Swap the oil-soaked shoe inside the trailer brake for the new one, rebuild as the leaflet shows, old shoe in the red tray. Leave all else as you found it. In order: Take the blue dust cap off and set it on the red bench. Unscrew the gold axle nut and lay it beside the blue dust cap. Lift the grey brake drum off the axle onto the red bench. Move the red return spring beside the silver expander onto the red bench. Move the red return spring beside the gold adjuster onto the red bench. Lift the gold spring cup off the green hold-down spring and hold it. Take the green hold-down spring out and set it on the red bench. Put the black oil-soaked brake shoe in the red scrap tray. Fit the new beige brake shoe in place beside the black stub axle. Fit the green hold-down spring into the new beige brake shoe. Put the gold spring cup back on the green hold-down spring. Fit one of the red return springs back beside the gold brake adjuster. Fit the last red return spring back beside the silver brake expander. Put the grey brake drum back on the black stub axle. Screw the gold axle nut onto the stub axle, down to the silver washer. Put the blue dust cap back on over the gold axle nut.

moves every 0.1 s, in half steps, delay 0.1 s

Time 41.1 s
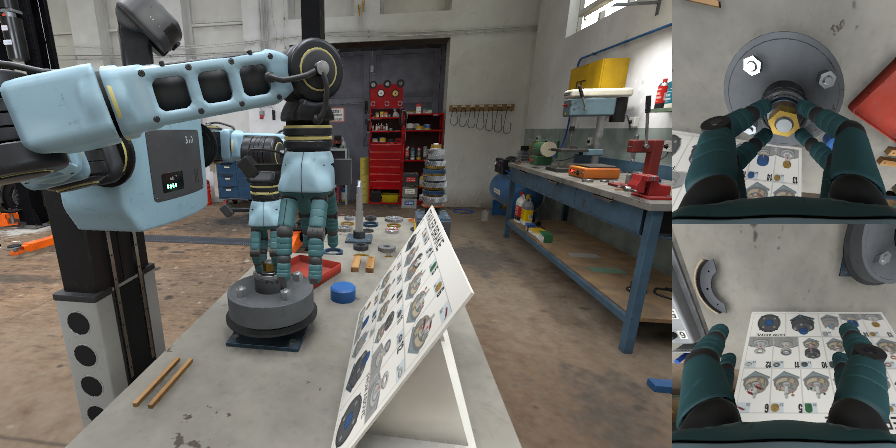C515 R493540359500600500514500599112t519434631i519566631m481566631r481434631e424500330 L467566421500600500509500600025t518521630i519479631m481479631r481521631e478512497

L497498503500656500500
L499500502500656500500
L499500502500658500500e500496497
L499500502500658500500
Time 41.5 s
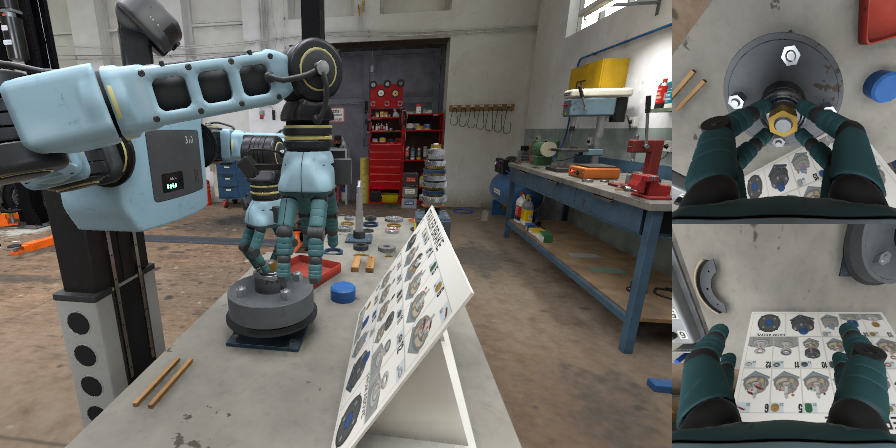C515 R493540359500600500514500599112t519434631i519566631m481566631r481434631e424500330 L467566421500600500580500561025t518521630i519479631m481479631r481521631e478512497

L497498503500658500500
L497498503500656500500
L497498503500656500500
L499500502498656499500e500496497
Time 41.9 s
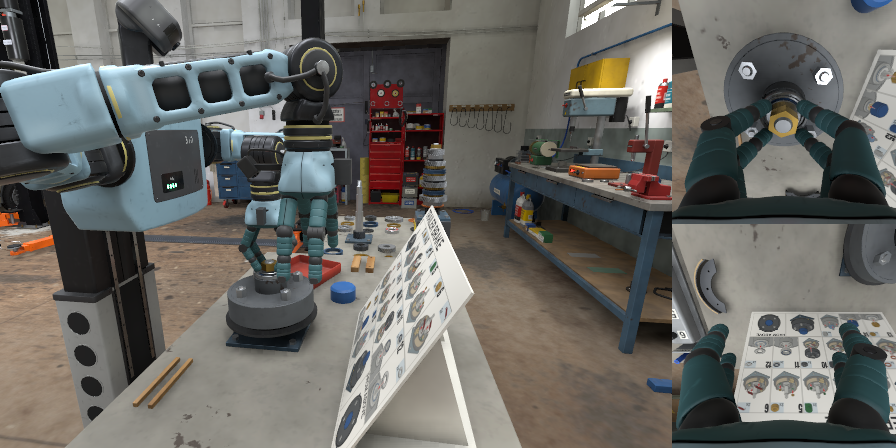C515 R493540359500600500514500599112t519434631i519566631m481566631r481434631e424500330 L467566421500600500598500481025t518521630i519479631m481479631r481521631e478511496

L499500502498654499500t500496501i500505500m500504500r500495500
L499500502498634499500
L497498503500608500500t500496500m500504500r500495500
L497498503500568500500t500495500i500505500m500504500r500494500
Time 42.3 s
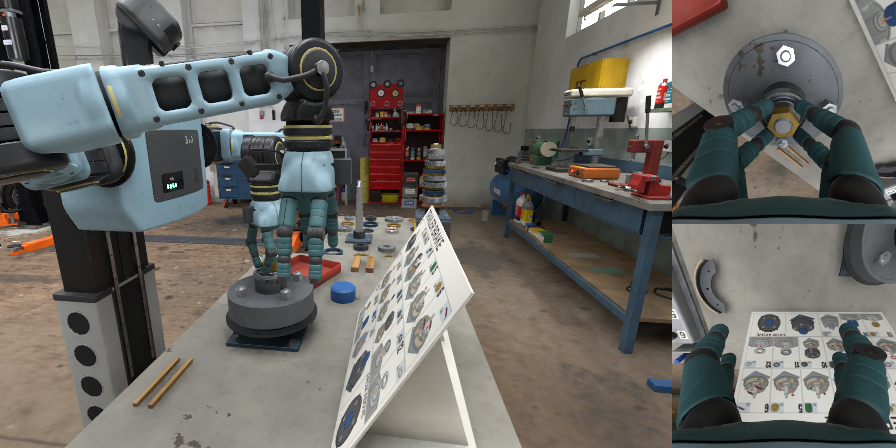C515 R493540359500600500514500599112t519434631i519566631m481566631r481434631e424500330 L467566421500600500556500417018t518517631i519483631m481482631r481517631e478511497

L497496503500530500500t500494500i500505500m500504500r500494500
L497498503500468500500i500505500m500504500r500494500
L497498503500412500500t500495500i500505500m500504500r500494500e500498497
L497498503500372500500t500494500i500505500m500504500r500494499
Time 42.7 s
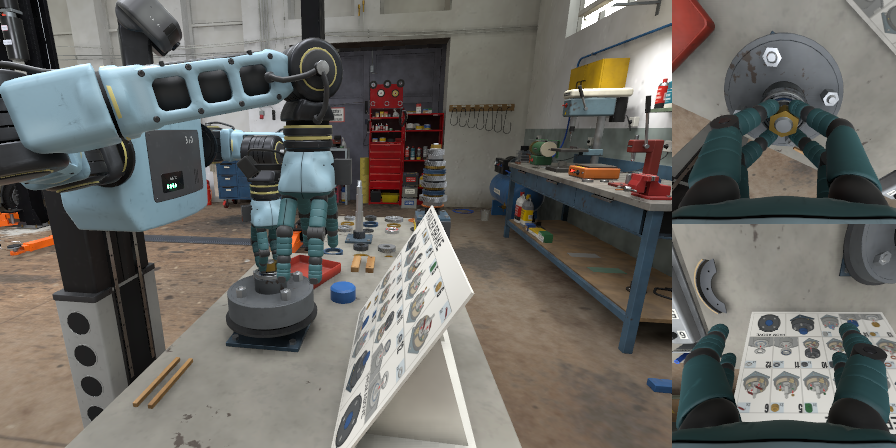C515 R493540359500600500514500599112t519434631i519566631m481566631r481434631e424500330 L467566421500600500546500411008t518512631i519488631m481486631r481513632e478511496

L497498503500352500500t500499499i500505500m500504500r500493499
L497498503500346500500t500500499i500506499m500499500r500492499
L497500503500344500500i500507499r500493499e500500497
L499500502500344500500t500494498i500506497m500505498r500493497
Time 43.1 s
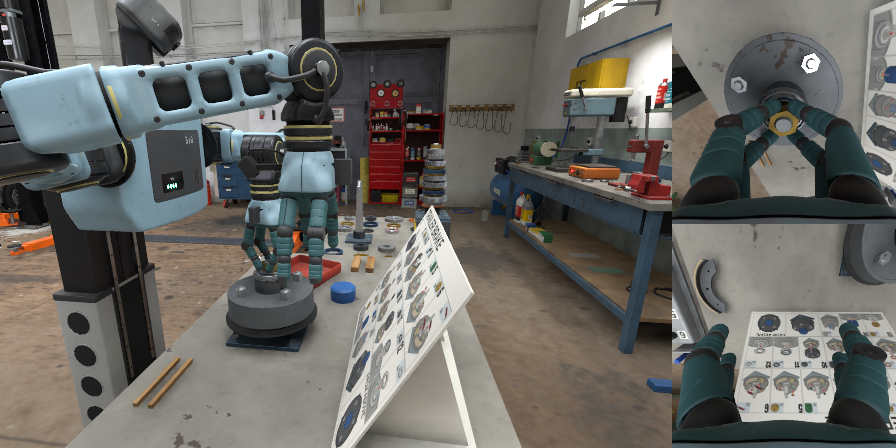C515 R493540359500600500514500599112t519434631i519566631m481566631r481434631e424500330 L467566421500600500595500468006t518512631i519489632m481486631r481511633e478511497

L499500502500344500500t500489497i500513494m500513495r500486493
L499500502500342500500t500485494i500520489m500520491r500479488
L499500502500342500500i500522488m500519491r500479488e500500497
L499498502500342500500
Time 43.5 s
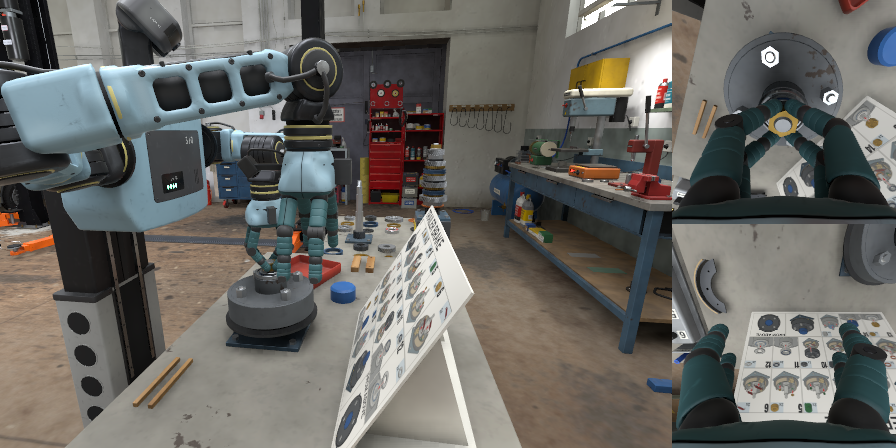C515 R493540359500600500514500599112t519434631i519566631m481566631r481434631e424500330 L467566421500600500587500549001t519508631i519491631m481490630r481507631e478511497

L499498502500344500500i500520490r500482490
L499498502500344500500r500483491
L499498502500342500500e500502500
L499498502500342500500
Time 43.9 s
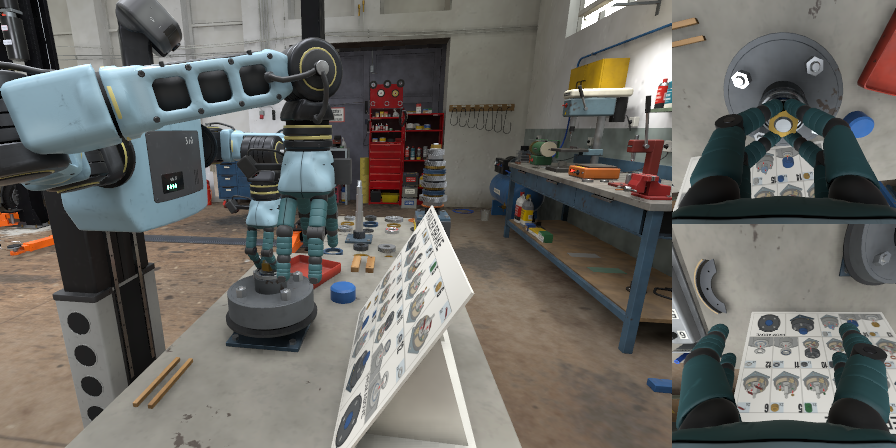C515 R493540359500600500514500599112t519434631i519566631m481566631r481434631e424500330 L467566421500600500523500597000t519508630i519491631m481490630r481507631e478512496

L499498502498342499500
L499498502498344499500e500498497
L499498502498344499500
L499498502500342500500
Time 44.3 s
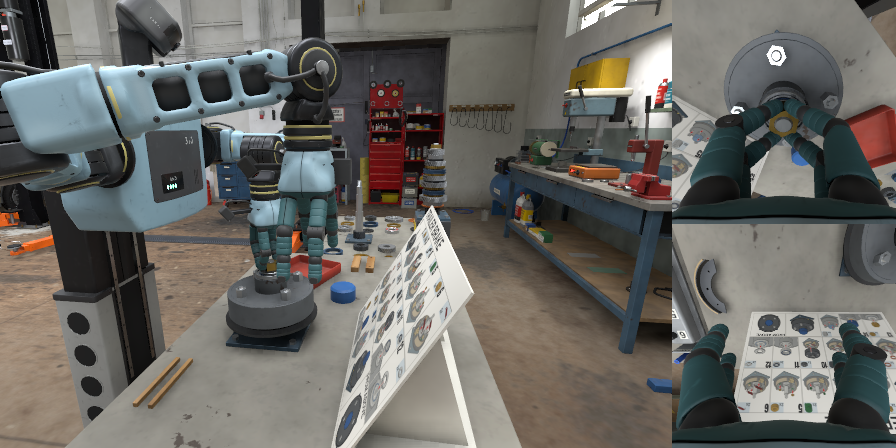C515 R493540359500600500514500599112t519434631i519566631m481566631r481434631e424500330 L467566421500600500443500582000t519508630i519491631m481490630r481507631e478512496

L500498503500342500500
L500498503500342500500e500500500
L500500503500342500500
L500500503500344500500
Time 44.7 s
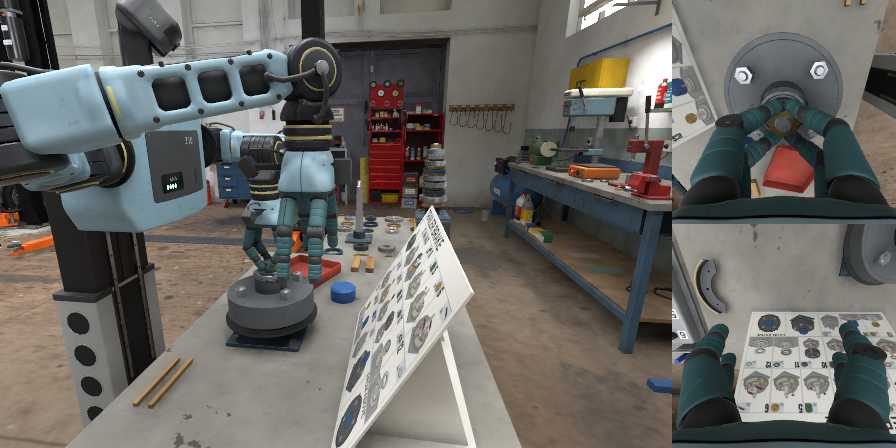C515 R493540359500600500514500599112t519434631i519566631m481566631r481434631e424500330 L467566421500600500401500512000t519508630i519491631m481490630r481507631e478512496

L500500503500346500500t499491496i500515493m500512495r500487494e500500497
L500500503500366500500t500497499i500505498m500504498r500496498
L500500503501392498500t500501500i500499500m500499500r500501500
L500500503500430500500t500503500i500497500m500497500r500503500
